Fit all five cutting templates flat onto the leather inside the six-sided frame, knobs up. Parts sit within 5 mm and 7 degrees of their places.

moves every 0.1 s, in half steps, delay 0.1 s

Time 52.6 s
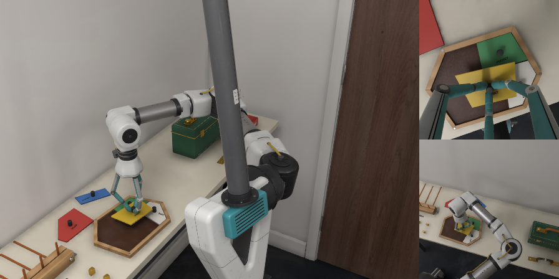C531 R436755565500600501599500513009t500490699i510506699m490506699e509683614

R500508390500492500500e438494468
R500516416500494500500
R502520442i488493495m512495496
R502518466
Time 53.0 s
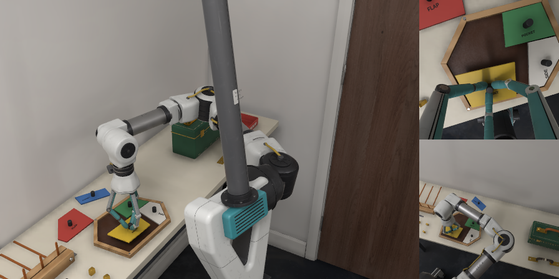C531 R436756546500600501598500518009t500490699i510506699m490506699e498682609

R501510484498498500500
hold
hold
hold
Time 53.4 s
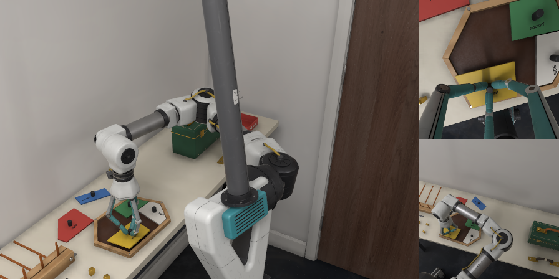C531 R436759542500600500598500520009t500490699i510506699m490506699e495683608

R498504498502502498500
R496510500504504498500
R494514500
R496514500502502498500
R498512498
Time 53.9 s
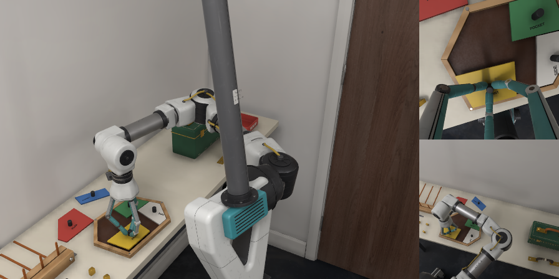C531 R436760543501600501598499518009t500490699i510506699m490506699e494684607

R500512496
R502508494
R503506490
hold
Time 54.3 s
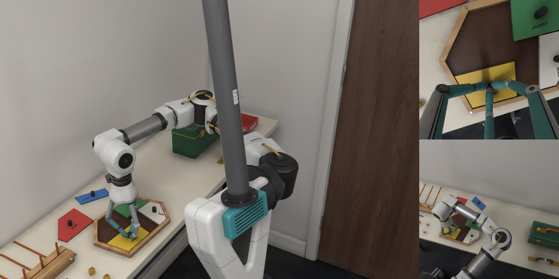C531 R436762543502600501598498518009t500490699i510506699m490506699e494685607

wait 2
R500502496t500506499i490494496m509495497
Rt500502500i497498499m503498499
Rt500499500i501500500m499500500
Ri501501500m499501500
Rt500498499i501501500m498501500
